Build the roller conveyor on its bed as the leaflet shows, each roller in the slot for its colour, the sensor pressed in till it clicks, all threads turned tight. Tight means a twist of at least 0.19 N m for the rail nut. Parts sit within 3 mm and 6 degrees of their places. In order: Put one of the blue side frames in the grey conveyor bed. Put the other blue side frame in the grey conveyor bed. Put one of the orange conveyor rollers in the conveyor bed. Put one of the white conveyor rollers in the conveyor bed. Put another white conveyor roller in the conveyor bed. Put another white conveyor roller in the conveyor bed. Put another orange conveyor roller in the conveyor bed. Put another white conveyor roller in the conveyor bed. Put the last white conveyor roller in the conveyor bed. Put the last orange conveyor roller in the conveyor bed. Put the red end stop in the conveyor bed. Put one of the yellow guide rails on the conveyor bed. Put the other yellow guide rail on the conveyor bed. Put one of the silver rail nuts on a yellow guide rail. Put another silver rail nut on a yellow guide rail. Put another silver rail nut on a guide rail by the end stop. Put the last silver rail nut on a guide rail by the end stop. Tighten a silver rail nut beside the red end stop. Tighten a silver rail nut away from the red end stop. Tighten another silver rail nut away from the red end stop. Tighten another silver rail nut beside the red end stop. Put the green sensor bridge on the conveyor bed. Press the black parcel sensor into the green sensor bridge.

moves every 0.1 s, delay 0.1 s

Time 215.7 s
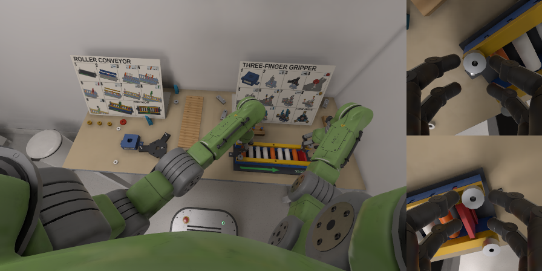C562 R621683327500600500595500469030t519477646i518523646m482523647r482477646e573623267 L540684333500600500583500443030t518523647i518477646m482477646r482523646e485613278

L502499497500477500500
Re502492502 L499499499500493500500
hold
hold
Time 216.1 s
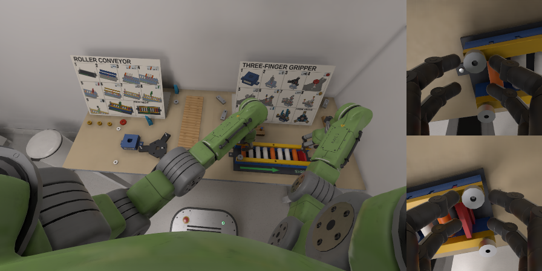C562 R621683327500600500596500471030t519477646i518523646m482523647r482477646e573622267 L541684332500600500596500472030t518523647i518477646m482477646r482523646e486611278

hold
hold
hold
R498499499
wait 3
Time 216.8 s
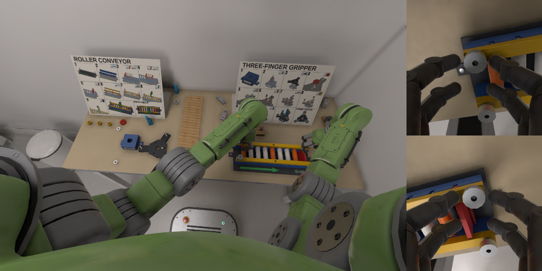C562 R621683327500600500596500471030t519477646i518523646m482523647r482477646e573622266 L541684332500600500596500471030t518523647i518477646m482477646r482523646e486611278

Rt500505500i500495500m500494500r500505500 Lt500494500i500504501m500505501r500495501
Rt500510500i500489500m500489500r500510500 Li500510501m500510501r500490501
Rt500506499i500491498m500490497r500509498 Lt500494500i500510500m500507500r500490500
Rt500515494i500478491m500478490r500521491 Lt500500499i500503499m500506499
Rt500524487i500465480m500469481r500531482 Lt500492497i500510496m500508497r500493497
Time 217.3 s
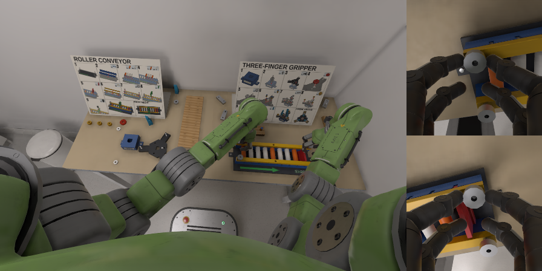C562 R621683327500600500596500471021t519482647i518519647m482514646r482485646e573621266 L541684332500600500596500471021t518519648i518482648m482484647r482516647e486611278

Rt500526486i500463478m500473483r500528483 Lt500481492i500524489m500521490r500480490
Rt500527486i500461478m500476486r500525486 Lt500472487i500535480m500531481r500470481
Lt500471485i500539477m500528482r500473482
R497498498500514500500 L497499499500513500500t500474487i500535480m500522486r500478486
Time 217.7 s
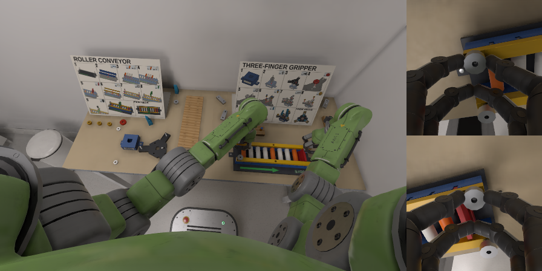C562 R621683327500600500596500471017t519484645i518517646m482505641r482495641e572621266 L541684332500600500596500471018t518518647i518483646m482495642r482505642e486611278

R493498500500537500500i500463479m500476485r500524485 L494499501500535499500t500481492i500527487m500514493r500486493
R491498502500555500500 L492498502500551499500t500483493i500526488m500513494r500487494
R491498504500562500500 L491499504500557500500t500480491i500529486m500517491r500484491
R492498505501563500500 L493499505500558500500t499477489i500532483m500520488r500480488
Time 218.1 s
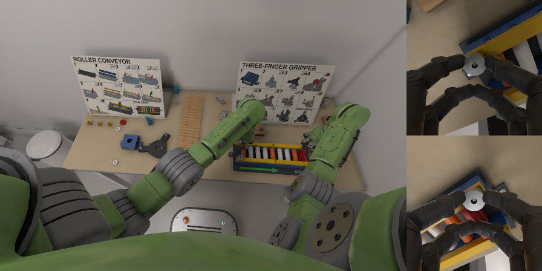C562 R619683328500600500574500433016t519484645i518516646m482505642r482495642e572623266 L539684333500600500576499435017t519517646i518483646m482495643r482505643e484613278

R494498506501562500500e500504502 L494499506500558500500t499475488i500535481m500523486r500477486e501509505
R496498507500562500500 L496499507501558500500t499474487i500536479m500524485r500476485
R498498508500563500500 L497499507501559500500i500536480m500523486r500477486
R500498508500563500500 L499498508500558500500t500476488i500535480
